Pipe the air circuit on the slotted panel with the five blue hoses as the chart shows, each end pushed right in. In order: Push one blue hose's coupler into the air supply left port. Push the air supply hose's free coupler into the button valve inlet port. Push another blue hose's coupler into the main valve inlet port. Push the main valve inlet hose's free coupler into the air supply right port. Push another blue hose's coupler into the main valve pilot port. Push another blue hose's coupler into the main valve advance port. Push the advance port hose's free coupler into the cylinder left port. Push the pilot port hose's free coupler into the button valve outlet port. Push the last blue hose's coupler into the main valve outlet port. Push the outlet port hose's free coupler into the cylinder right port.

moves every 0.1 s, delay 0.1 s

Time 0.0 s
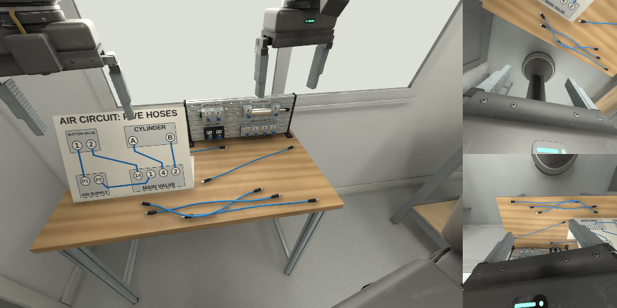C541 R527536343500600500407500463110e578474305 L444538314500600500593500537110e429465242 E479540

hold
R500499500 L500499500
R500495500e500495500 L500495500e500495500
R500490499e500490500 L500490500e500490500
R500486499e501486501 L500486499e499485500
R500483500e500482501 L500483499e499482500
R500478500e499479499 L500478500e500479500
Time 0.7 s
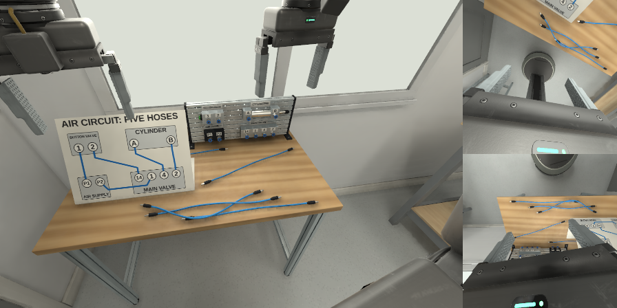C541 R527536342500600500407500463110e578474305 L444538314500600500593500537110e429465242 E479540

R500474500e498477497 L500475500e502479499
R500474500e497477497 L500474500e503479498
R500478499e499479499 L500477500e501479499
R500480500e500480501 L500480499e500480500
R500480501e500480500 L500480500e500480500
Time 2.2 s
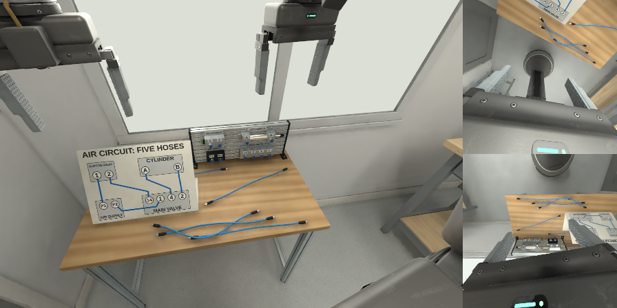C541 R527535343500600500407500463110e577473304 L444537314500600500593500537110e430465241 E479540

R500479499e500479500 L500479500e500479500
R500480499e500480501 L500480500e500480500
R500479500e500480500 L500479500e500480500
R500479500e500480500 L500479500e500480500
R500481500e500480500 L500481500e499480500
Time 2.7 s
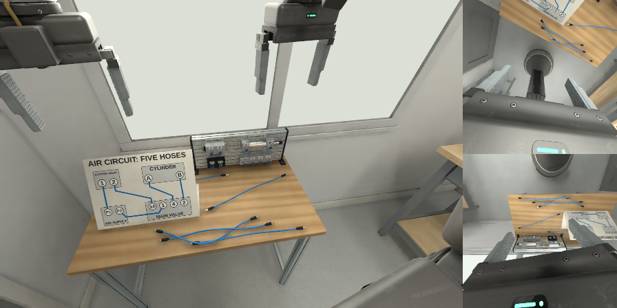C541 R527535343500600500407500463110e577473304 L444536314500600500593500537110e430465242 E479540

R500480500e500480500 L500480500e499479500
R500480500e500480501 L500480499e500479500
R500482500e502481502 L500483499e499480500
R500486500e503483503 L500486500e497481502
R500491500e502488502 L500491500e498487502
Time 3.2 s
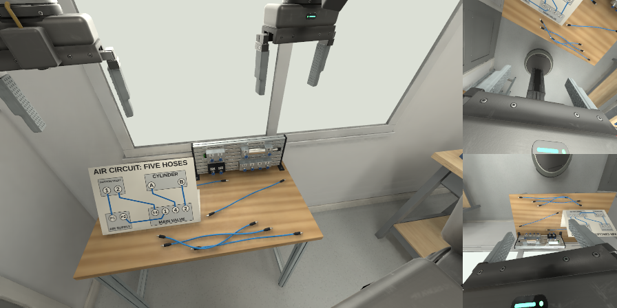C541 R527535343500600500407500463110e577473304 L444537314500600500593500537110e430465242 E479540

R500496500e501495501 L500495500e499494500
hold
hold
hold
hold
R500499499 B505500503
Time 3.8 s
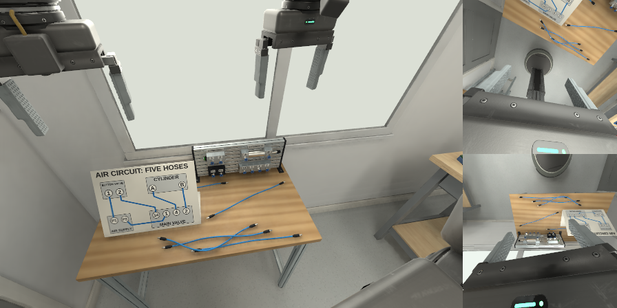C541 R527537343500600500407500463110e578474305 L444538314500600500593500537110e429465242 E479540

B516500509
B530500516
B544501523
R494503510 L494504510 B553501528
B557502530
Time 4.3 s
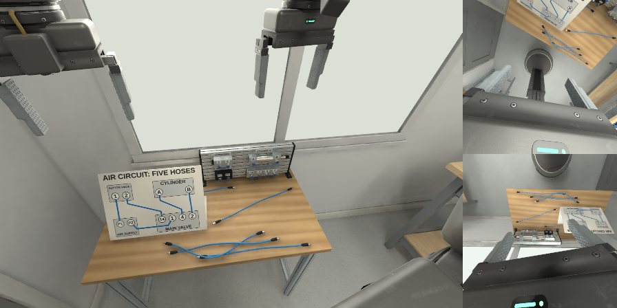C540 R527536343499600501407500463110e576474307 L444538314499600501593500537110e428466244 E479540

B558502531
B555501527
B548501523
B536501520
B523500513
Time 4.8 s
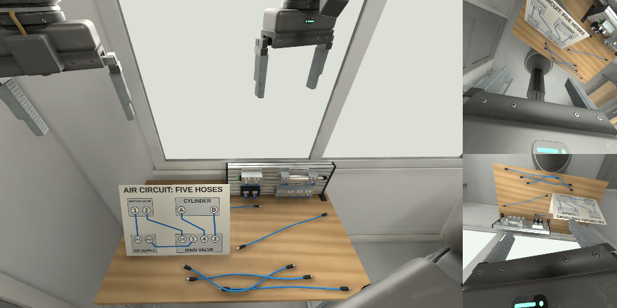C541 R527537343500600500407500463110e578474304 L444539314500600500593500537110e430465241 E479540

hold
hold
hold
R503498495
hold
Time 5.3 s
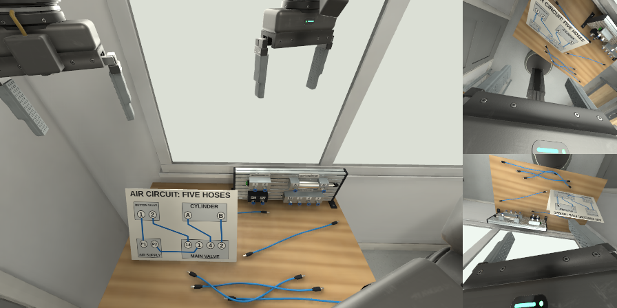C541 R527536343500600500407500463110e577474305 L444538314500600500593500537110e429466242 E479540

hold
hold
hold
hold
hold
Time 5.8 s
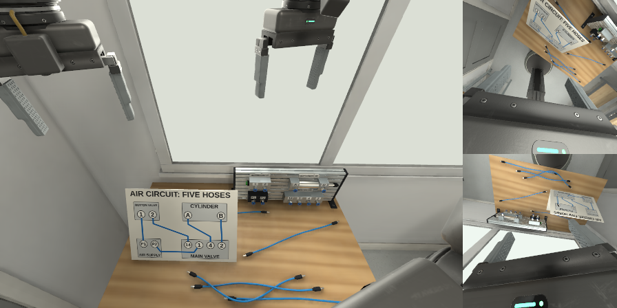C541 R527537342500600500407500463110e578474304 L444539314500600500593500537110e430465241 E479540

E496508
E487526
E478542
E477544
hold
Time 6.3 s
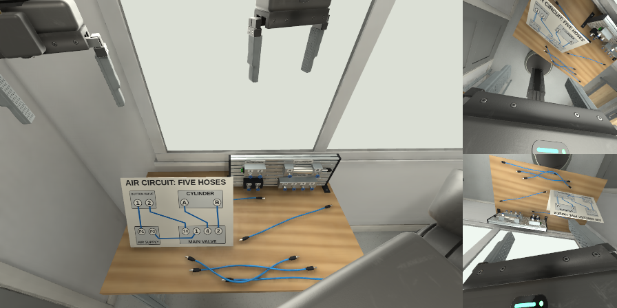C546 R522535345500600500409500459110e574472309 L441537312500600500591500541110e429464240 E476545

hold
hold
hold
hold
hold
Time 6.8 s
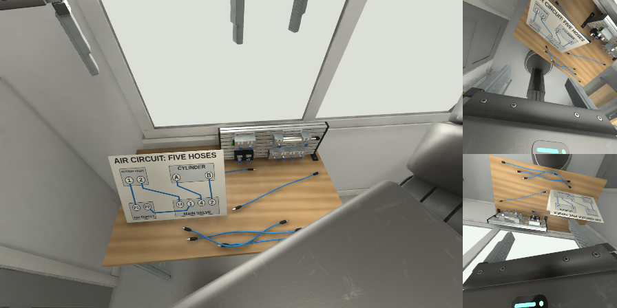C552 R516533347500600500411500454110e570470315 L436534311500600500589500546110e428462238 E473551

hold
R500504502501496500460
R501510504501492499460e501500500
R501515507502489499460e501500499
R501518509503486499460e503503503
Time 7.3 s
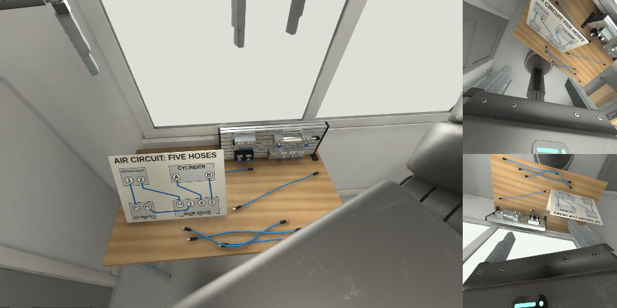C552 R516535348501600501414501449100e570470315 L436534310500600500589500546110e428462238 E473551

R501521511503484499460e504506509
R501523511503483499460e505510515
R501525511503482499469
R502525511503481499500
R502524511503481499500
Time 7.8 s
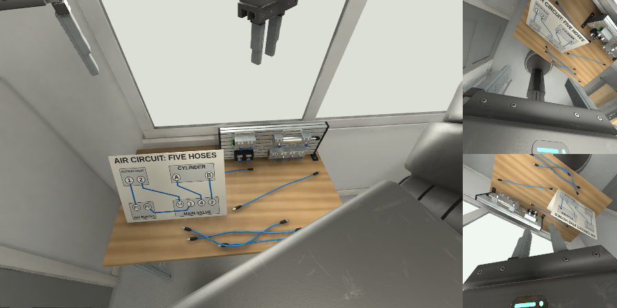C552 R516547354502600507434506425028e572474320 L436535310500600500589500546110e428462238 E473551

R501524510503481498500
R501524510503482498500
R501524510504482499500
R502525510504482499500
R502525511503482498500e505518517
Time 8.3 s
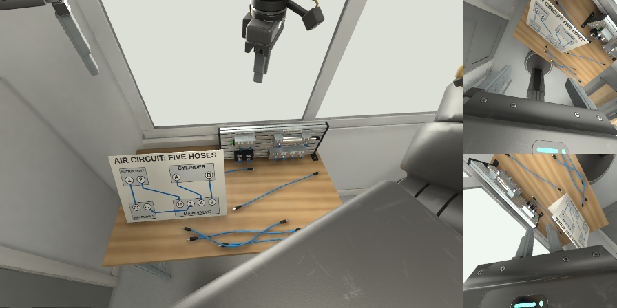C552 R517561360501599513464513407026e574480327 L436535310500600500589500546110e428462238 E473551

R502524510503482498500e506521520
R502524510504482499500
R502525510504482498500
R502525509503482498500
R501525508503482498500e507521515
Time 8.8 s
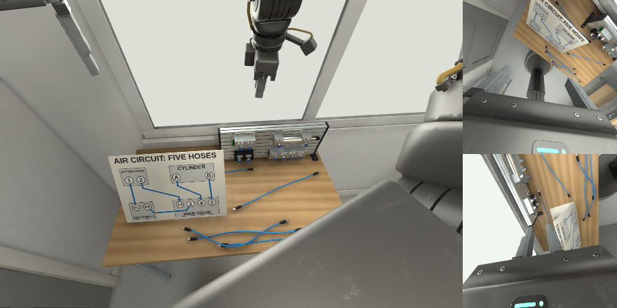C552 R518575365499598519499519402026e576489335 L436535310500600500589500546110e428462237 E473551

R502524509504482499500e508523515
R503525510504482499500
R502525509504482498500e507521512
R502525508504482498500e508526513
R501525508504482498500
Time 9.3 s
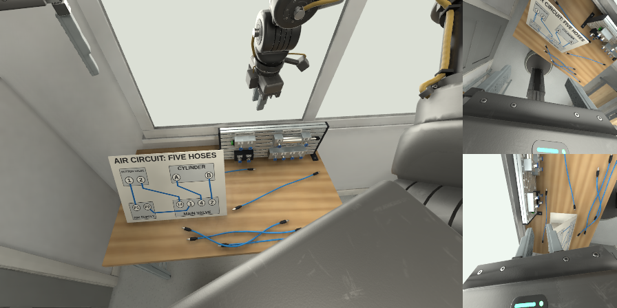C552 R519588370495597525533525409026e579501343 L436535310500600500589500546110e428462238 E473551

R501525508504482498500
R502525508504482499500e511527510
R502525507504482499500e512529510
R503526507505482498500e511528508
R502526507505482498500e511530507
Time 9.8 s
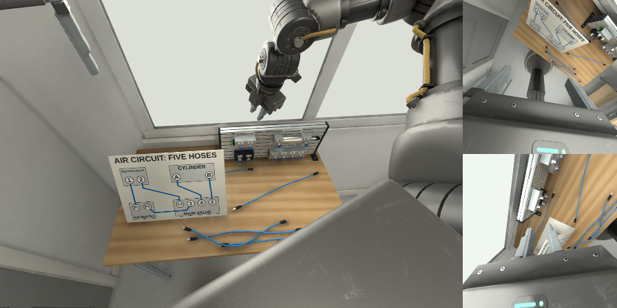C552 R520602375488595529563529428026e585515349 L436535310500600500589500546110e428462238 E473551

R502526507505482498500
R501524507505482498500
R502525505505482498500
R502525505505482498500
R502525505505482498500
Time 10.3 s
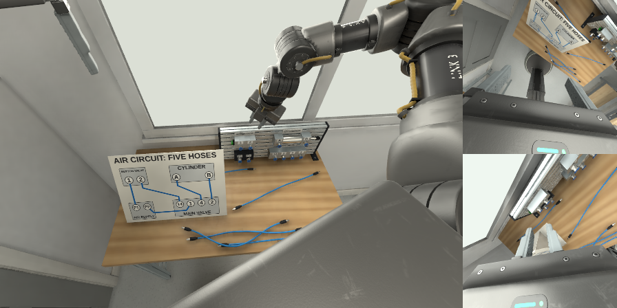C552 R521616379482593532584531456026e590528351 L436534310500600500589500546110e428462237 E473551

R502526505505482498500
R502525505505483498500e513526499
R502525504506483498500e513526498
R502525503506482498500e509519498
R502525503506482498500
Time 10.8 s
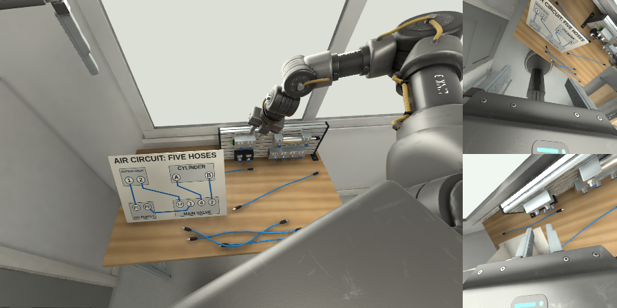C552 R522631381475591534595530490026e595541351 L436534310500600500589500546110e428462237 E473551

R502525503506483498500
R502525502506483498500
R502525502506482498500
R502525502507482498500e509522495
R503525502507483497500e508521496
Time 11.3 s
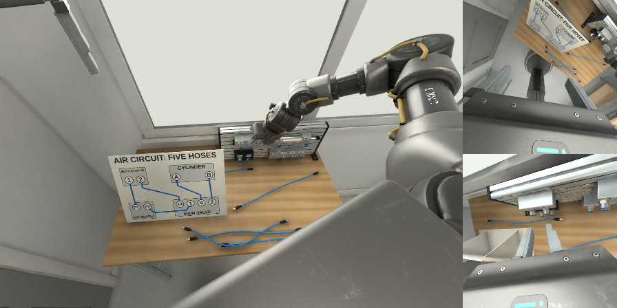C552 R523645383467588534593525526026e598550350 L436534310500600500589500546110e428462237 E473551

R503525502507483497500
R502525501507483498500
R502525500507483498500
R503524500507483498500e504521495
R503524500507482498500
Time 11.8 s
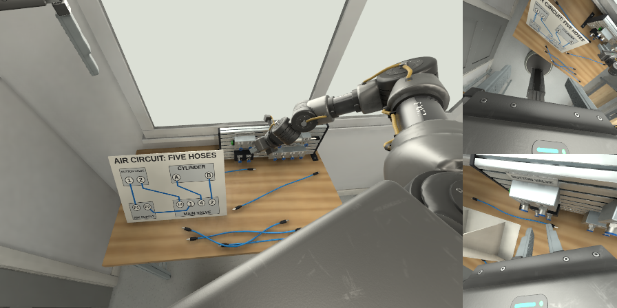C552 R525659384461586534581515557026e600560349 L436535310500600500589500546110e428462238 E473551

R504525500508482498500
R503524500508483498500
R503523499507484498500
R503524499508483498500e498518497
R503523499508484498500e498520496
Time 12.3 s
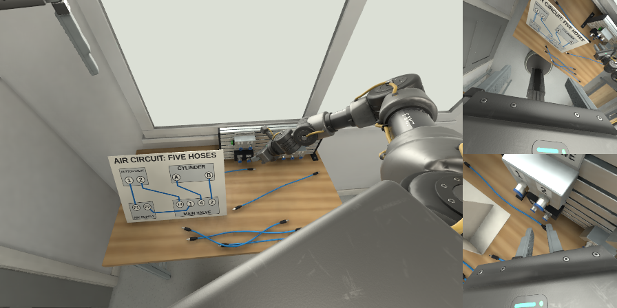C552 R526673384454583531558502582026e599569347 L436534310500600500589500546110e428462238 E473551

R503521499507485499500
R502518499506487499500
R500517500505491499500
R498515502503495499500
R498510501
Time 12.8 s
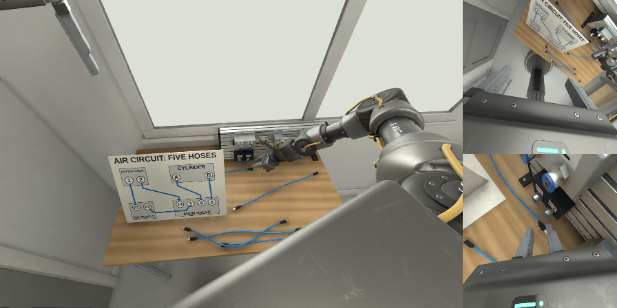C552 R527684384448580529535490593026e597578346 L436534310500600500589500546110e428462238 E473551

hold
hold
hold
R499507501499501501500
R496514504
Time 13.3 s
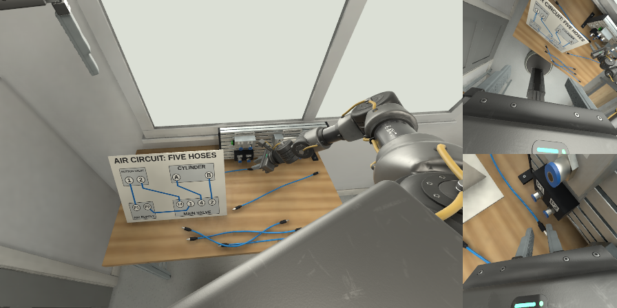C552 R527687385448580528534489594026e595579347 L436534310500600500589500546110e428462238 E473551

R494518505499501501500
R494519505499502501500
R495517504499502500500
R496514503
R498510502
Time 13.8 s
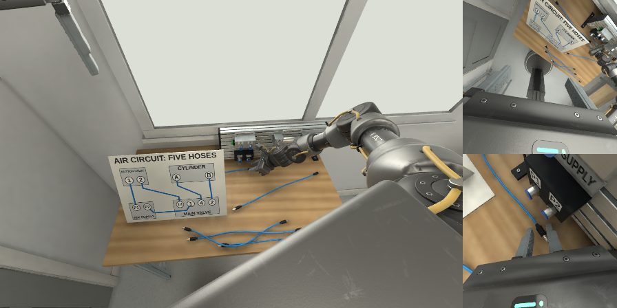C552 R524696387447580528536491593026e589587346 L436535310500600500589500546110e428462237 E473551

R499507501
R499503501
hold
R499501500500500500474
hold
hold
